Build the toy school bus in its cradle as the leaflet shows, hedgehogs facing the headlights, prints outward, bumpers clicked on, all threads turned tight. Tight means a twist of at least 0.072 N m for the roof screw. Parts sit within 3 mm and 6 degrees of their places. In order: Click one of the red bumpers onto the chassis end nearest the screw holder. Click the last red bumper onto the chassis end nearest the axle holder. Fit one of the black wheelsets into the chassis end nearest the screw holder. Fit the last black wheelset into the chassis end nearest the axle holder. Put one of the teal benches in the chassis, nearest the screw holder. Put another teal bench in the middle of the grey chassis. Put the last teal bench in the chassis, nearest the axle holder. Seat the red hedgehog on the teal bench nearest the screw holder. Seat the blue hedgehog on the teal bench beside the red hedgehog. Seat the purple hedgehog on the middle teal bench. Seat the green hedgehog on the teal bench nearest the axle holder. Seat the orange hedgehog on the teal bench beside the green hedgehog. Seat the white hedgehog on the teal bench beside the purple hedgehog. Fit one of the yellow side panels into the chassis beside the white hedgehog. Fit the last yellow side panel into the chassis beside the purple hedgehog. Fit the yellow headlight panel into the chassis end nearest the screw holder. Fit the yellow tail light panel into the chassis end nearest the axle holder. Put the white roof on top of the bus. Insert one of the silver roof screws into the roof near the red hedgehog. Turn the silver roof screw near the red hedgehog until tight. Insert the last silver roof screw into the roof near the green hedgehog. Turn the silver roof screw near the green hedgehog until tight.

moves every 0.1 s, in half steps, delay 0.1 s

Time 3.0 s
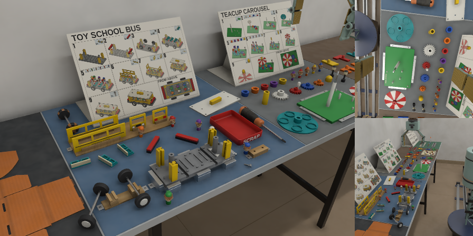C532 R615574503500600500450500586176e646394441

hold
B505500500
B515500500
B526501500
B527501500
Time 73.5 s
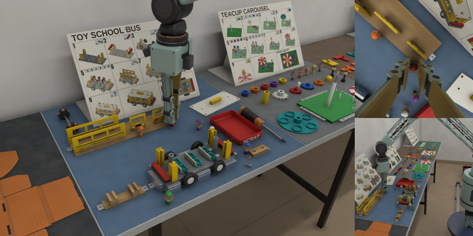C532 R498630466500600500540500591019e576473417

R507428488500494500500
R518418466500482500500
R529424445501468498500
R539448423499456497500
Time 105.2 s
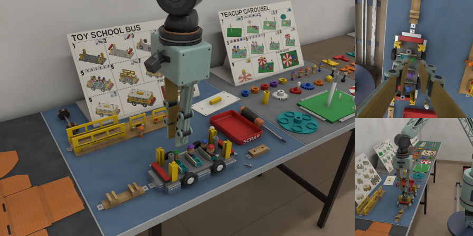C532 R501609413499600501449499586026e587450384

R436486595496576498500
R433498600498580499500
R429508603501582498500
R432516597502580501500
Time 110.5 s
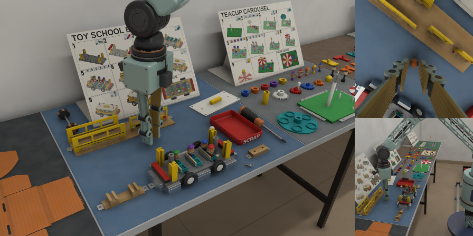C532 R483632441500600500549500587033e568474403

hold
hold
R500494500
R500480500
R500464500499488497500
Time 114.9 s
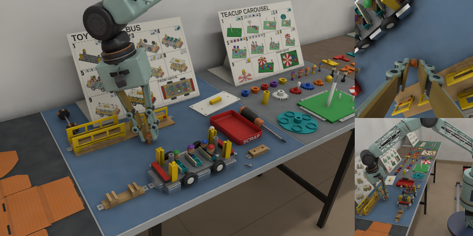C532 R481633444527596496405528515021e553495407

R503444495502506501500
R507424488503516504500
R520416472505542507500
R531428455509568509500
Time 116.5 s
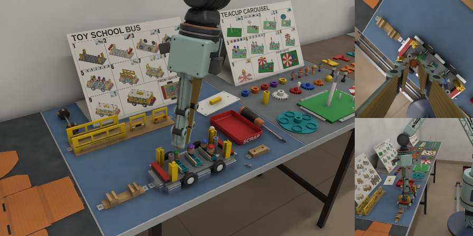C532 R505611408485597481546524585021e595446390

R507500490
hold
R500500500498500499500
hold
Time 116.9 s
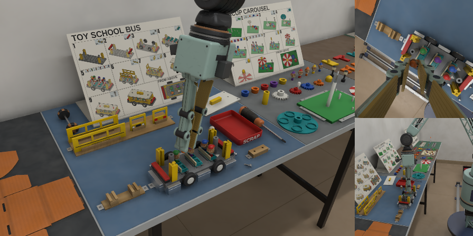C532 R507611405482596478558528577021e597445390

hold
R500512500
R500526500
R498544499
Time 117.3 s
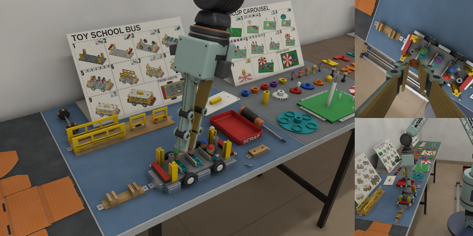C532 R507611405483596478558528576021e596445390

R500550500
R500544500
R503530499
R501518498
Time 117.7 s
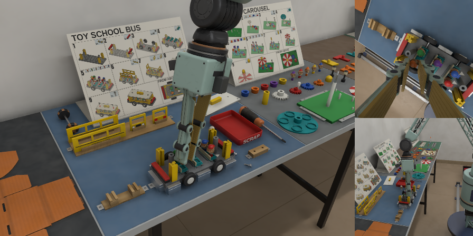C532 R507621405483596477558528577021e591450393

R500516500
R500508500
hold
hold
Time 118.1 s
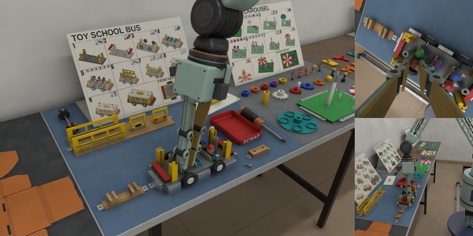C532 R507624405483596478558528576021e589451393

R500500500500500500510
R500500500500500500506
hold
hold
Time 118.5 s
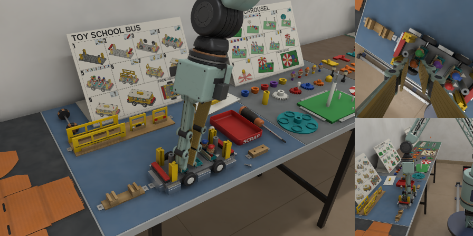C532 R507624405483596478558528576032e589451393

hold
R501492503
R503482504
R503468504
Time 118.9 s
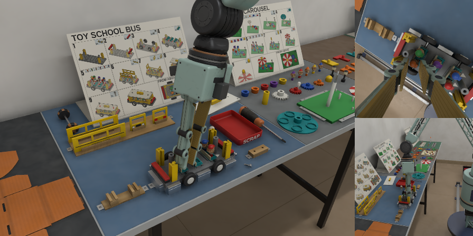C532 R507623405483596478558528576028e590451393

R503458504
R507440513503496499500
R513426527505492498506
R527442555511482497500
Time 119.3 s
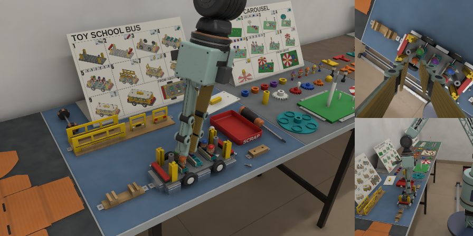C532 R509612407483596479556527578028e596446391

R540476587516470495500
R546500604518464492500
R551504609519464490500
R551504609521464491500
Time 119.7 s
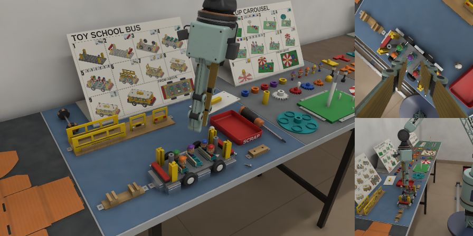C532 R517607425489598486539517590034e602443394

R551508609522462489500
R543524593519468490500
R532542572516476491500
R522556548513484493500
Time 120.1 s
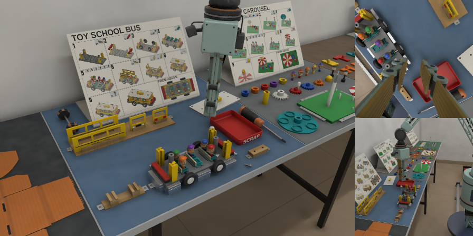C532 R527610446496600495516505599034e603445401

R512564529510490494500
R506558514
R503544504
R503522499
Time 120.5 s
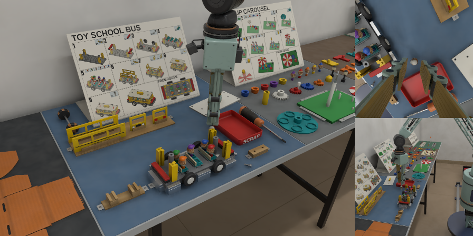C532 R529622451500600499510501599034e597451407

R500510500
hold
hold
R498508499
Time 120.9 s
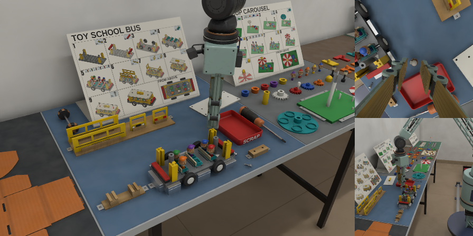C532 R529624451500600500510500599034e596452407

R500518500
R499530502
R500532500
R500528500
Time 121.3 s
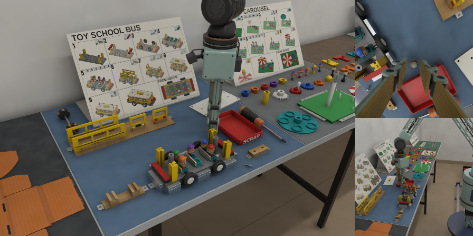C532 R529628451500600500510500599034e594454409

R500520500
hold
R500504500
hold
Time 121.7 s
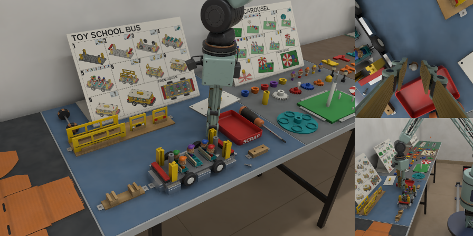C532 R529632451500600500510500599034e592456410

R500500500500500500482
hold
hold
hold
hold
